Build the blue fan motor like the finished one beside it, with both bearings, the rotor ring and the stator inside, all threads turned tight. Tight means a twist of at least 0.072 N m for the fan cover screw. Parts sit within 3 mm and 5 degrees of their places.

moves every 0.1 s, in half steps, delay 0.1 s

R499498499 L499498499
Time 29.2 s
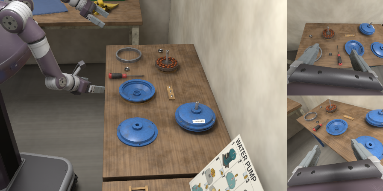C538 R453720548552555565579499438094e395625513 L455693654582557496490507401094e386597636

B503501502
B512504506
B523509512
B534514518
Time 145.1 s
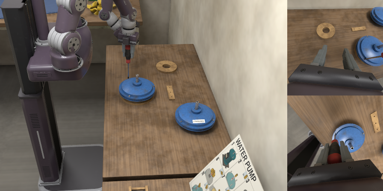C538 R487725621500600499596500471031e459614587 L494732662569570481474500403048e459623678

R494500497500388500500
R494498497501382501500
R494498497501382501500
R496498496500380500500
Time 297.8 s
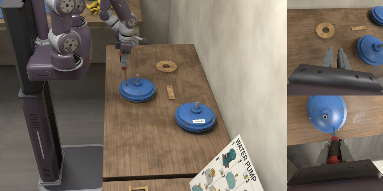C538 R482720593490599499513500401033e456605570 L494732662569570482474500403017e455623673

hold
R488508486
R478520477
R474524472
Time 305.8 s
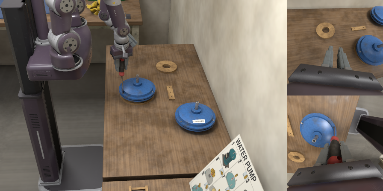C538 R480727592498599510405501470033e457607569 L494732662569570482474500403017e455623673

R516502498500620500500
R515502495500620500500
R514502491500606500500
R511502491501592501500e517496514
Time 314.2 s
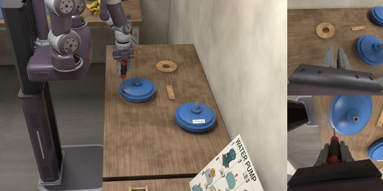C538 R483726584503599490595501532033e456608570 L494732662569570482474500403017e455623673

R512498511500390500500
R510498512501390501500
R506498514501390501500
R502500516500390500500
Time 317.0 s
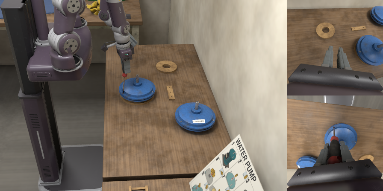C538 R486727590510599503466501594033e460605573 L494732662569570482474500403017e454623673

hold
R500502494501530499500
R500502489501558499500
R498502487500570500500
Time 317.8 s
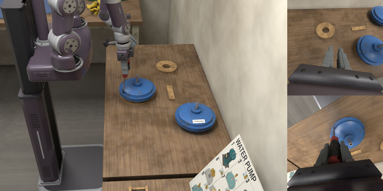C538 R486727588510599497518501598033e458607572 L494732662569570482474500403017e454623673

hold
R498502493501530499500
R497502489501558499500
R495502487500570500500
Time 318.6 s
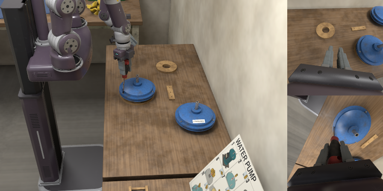C538 R485727585507599493565501576033e456608571 L494732662569570482474500403017e454623673

hold
R496502496500530500500
R491502492500560500500
R490502490500570500500
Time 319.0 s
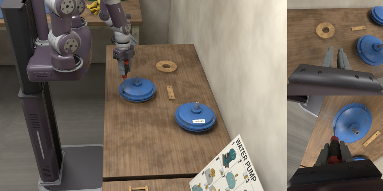C538 R485727585506599492575501566033e456608571 L494732662569570482474500403017e454623673

R488502492500566500500
R491502495500544500500
hold
hold
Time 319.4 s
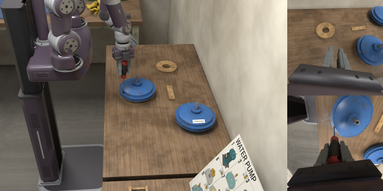C538 R483727584503599490594501535033e456608570 L494732662569570482474500403017e454623673

hold
R494502497500530500500
R490502496500558500500
R487502496500570500500
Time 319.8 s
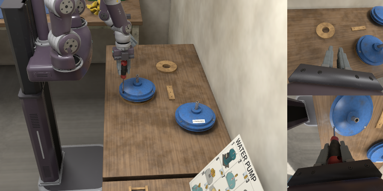C538 R483727584501599490598501520033e456609570 L494732662569570482474500403017e454623673

R487502496500568500500
R491502497500544500500
R496502499
hold
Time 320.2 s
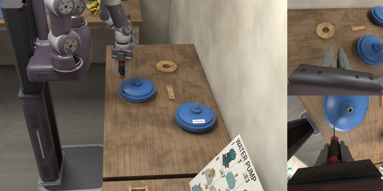C538 R481727584497599490598501482033e456609569 L494732662569570482474500403017e454623673

hold
R500502497500490500500
R500502497500482500500
R500496497500486500500
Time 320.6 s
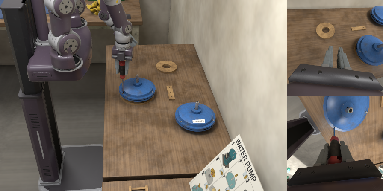C538 R481727584498599490599501487033e456609570 L494732662569570482474500403017e454623673

R500492497500490500500
R504492498499470501500
R508496500500440500500 L499498499
R511500503500414500500
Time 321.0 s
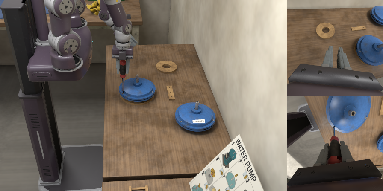C538 R482726584500599489600501505033e456608569 L494732662569570482474500403017e454623673

R514502505500398500500
R514500508500392500500
R512498511503388500500
R507498513501388501500
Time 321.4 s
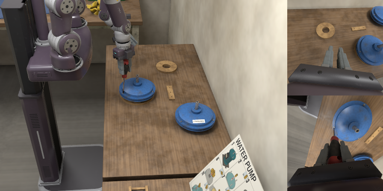C538 R485727585507599492569501572033e456608570 L494732662569570482474500403017e454623673

R506498514500390500500
R502498516500390500500
R496500516501390501500
R493500516501390501500
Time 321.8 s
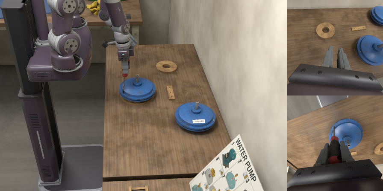C538 R486726589511599500495501600033e457606571 L494732662569570482474500403017e454623673

R492498514501388501500e514492505
R489498512500392500500e506496500
R486498509501392499500
R480498506503390500500
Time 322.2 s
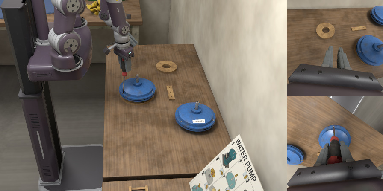C538 R484727592507599507425501566033e460605572 L494732662569570482474500403017e455623673

R482498505501394501500
R487502502500428500500
R494504500500474500500
R501504499500524500500
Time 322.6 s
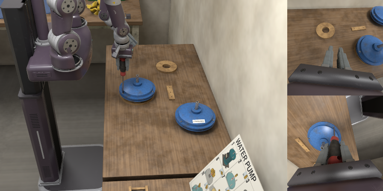C538 R482727593502599510401501511033e457606570 L494732662569570482474500403017e455623673

R508502497501562501500
R511502494501582501500
R510502493500582500500
R505502494500554500500
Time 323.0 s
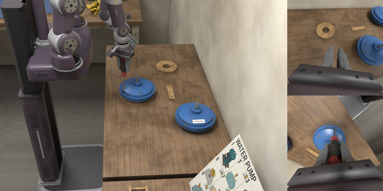C538 R483727592505599509411501545033e459606571 L494732662569570482474500403017e455623673

hold
R499502499501506499500
R497502500501502499500
hold
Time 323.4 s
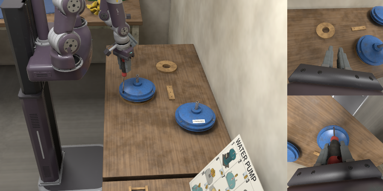C538 R484727592507599507424501565033e461605573 L494732662569570482474500403017e455623673

hold
R501502496500530500500
R505502491500558500500
R507502490500570500500
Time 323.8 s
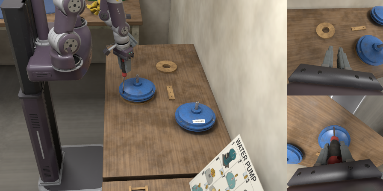C538 R485727592508599507429501571033e461605573 L494732662569570482474500403017e455623673

R504502490501566499500
R501502493501544499500
hold
hold
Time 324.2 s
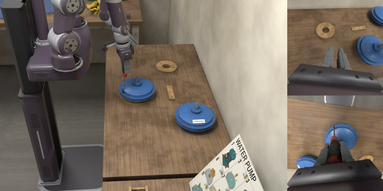C538 R486727590510599502466501594033e460605573 L494732662569570482474500403017e455623673

hold
R500502492500542500500
R501502484501582499500
R498502482501598499500
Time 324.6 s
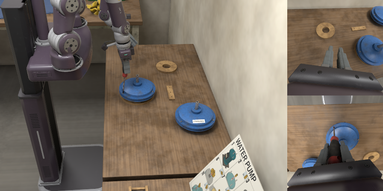C538 R486727589510599500486501599033e459606573 L494732662569570482474500403017e455623673

R497502483501594499500
R497502489500562500500
hold
hold
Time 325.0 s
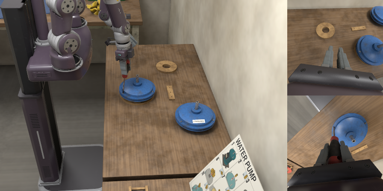C538 R486727587509599496536501593033e457607571 L494732662569570482474500403017e455623673

hold
R496502493500542500500
R491502486500582500500
R488502486501600499500
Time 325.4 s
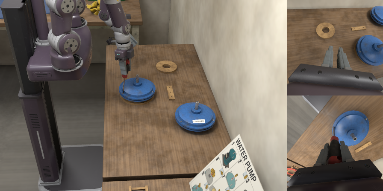C538 R486727586508599493555501583033e457608571 L494732662569570482474500403017e455623673

R487502488499594499500
R491502492500562500500
R496502496
hold
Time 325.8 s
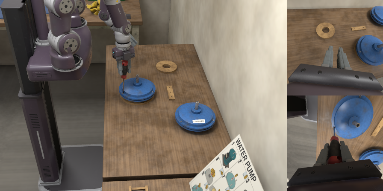C538 R484727584504599491590501544033e456609570 L494732662569570482474500403017e455623673

hold
R493502496499542499500
R486502495499582499500
R483502495500600500500
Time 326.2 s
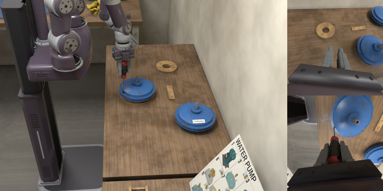C538 R483727584502599490597501525033e456609570 L494732662569570482474500403017e455623673

R484502496500594500500
R489502497500560500500
hold
hold
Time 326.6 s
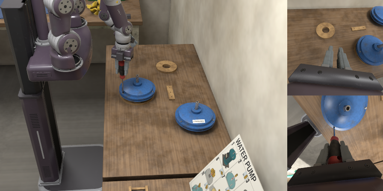C538 R481727584496599491596501474033e456609569 L494732662569570482474500403017e455623673

R499502499
hold
R500502497500492500500
R500502497500484500500
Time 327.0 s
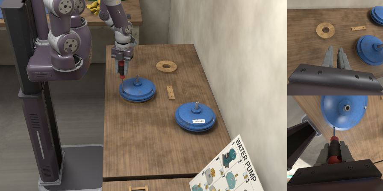C538 R481727584496599490596501473033e456609569 L494732662569570482474500403017e455623673

R500496497500486500500
R500492497500488500500
R504492498500468500500
R508496500500440500500
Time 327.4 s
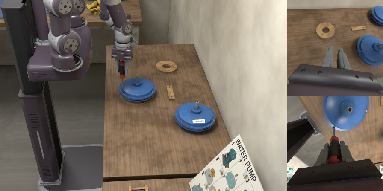C538 R481726583498599490599501485033e455609569 L494732662569570482474500403017e455623673

R513500501500416500500
R514502502500398500500
R514500505500392500500
R513498510500388500500
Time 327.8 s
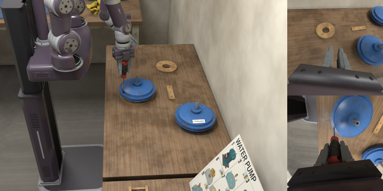C538 R484727584504599490588501547033e455608570 L494732662569570482474500403017e455623673

R510498512501388501500
R506498514501388501500
R502500516503390500500
R499500516501390499500
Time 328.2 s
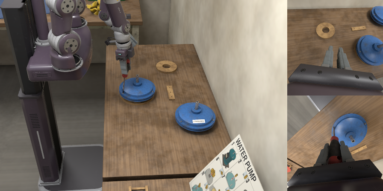C538 R486727587510599497525501597033e456607571 L494732662569570482474500403017e455623673

R496498516500390500500
R492498514501390501500
R490498513501392501500
R488500510500396500500
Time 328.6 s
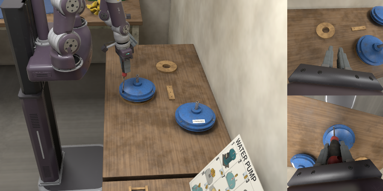C538 R485727591509599505447500585033e459605572 L494732662569570482474500403017e455623673

R485500508500394500500
R483498506501394499500
R486500503503426500500
R493504499
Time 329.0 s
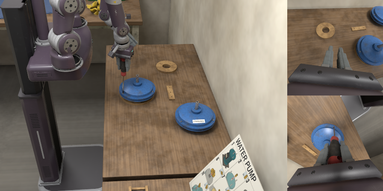C538 R482727593504599510404501527033e459605571 L494732662569570482474500403017e455623673

R503504497500530500500e501504501
R510502495500580500500
R513502493500602500500
R512502490500604500500e513496512
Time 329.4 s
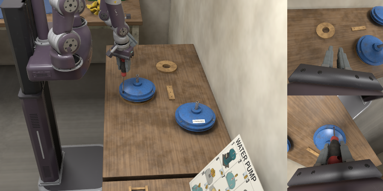C538 R484727592507599508416501555033e459606572 L494732662569570482474500403017e455623673

R508502491500578500500
R503502494501536499500
hold
hold
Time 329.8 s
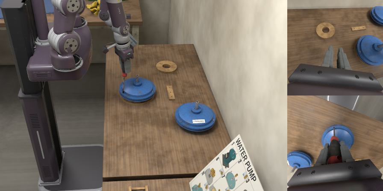C538 R485727591509599505448501585033e460605573 L494732662569570482474500403017e455623673

R500502497500508500500
R501502493500542500500
R504502487500578500500
R502502483501596499500
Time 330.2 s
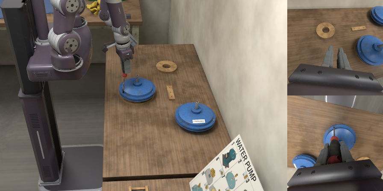C538 R486727590510599502465501594033e459606573 L494732662569570482474500403017e455623673

R500502483501594499500
R498502487501560499500
R500502494500526500500
hold
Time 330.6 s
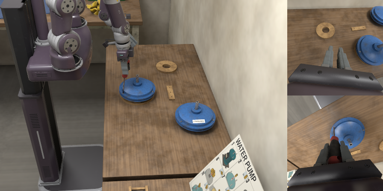C538 R486727588510599498517501599033e457607571 L494732662569570482474500403017e455623673

hold
R497502492501542499500
R494502486501582499500
R491502483501600499500
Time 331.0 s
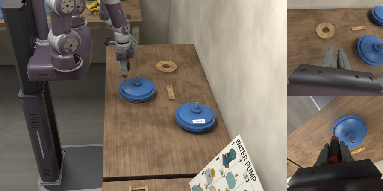C538 R486727587510599495536501593033e456608571 L494732662569570482474500403017e455623673

R490502485500596500500
R493502490500564500500
hold
hold
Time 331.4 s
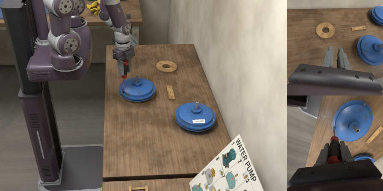C538 R485727585506599491578501563033e455609570 L494732662569570482474500403017e455623673

hold
R497502494500522500500
R494502495500536500500
R496502496500530500500
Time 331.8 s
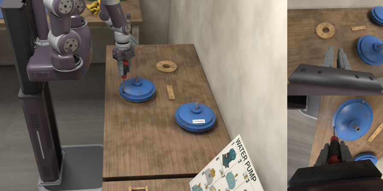C538 R484727585505599491583501555033e455609570 L494732662569570482474500403017e455623673

hold
hold
R500502497501492499500
R501502499501482499500
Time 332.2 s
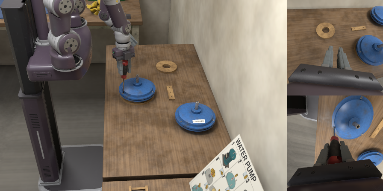C538 R484727584505599490587501550033e455609570 L494732662569570482474500403017e455623673

R501496499500486500500
R501490499500494500500
R501488499
hold
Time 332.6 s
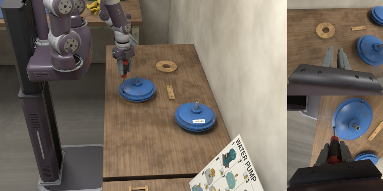C538 R485726585506599491582500557033e455608569 L494732662569570482474500403017e455623673

R497498497
hold
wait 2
Le507502507
Re497504497 Le522502518
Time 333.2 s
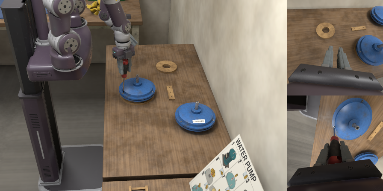C538 R484726584506599491582501557033e454608569 L494732662569570482474500403017e455623673

hold
hold
hold
hold
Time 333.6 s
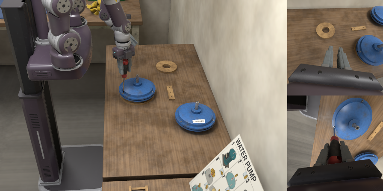C538 R485726584506599491582501557033e454608569 L494732662569570482474500403017e457623676

R499474501 L507486531521502501531
R504452507504496498500 L513474568544506506500
R521450533518478492500 L513460597563510512500
R537460563534460485500 L509450610571512521500
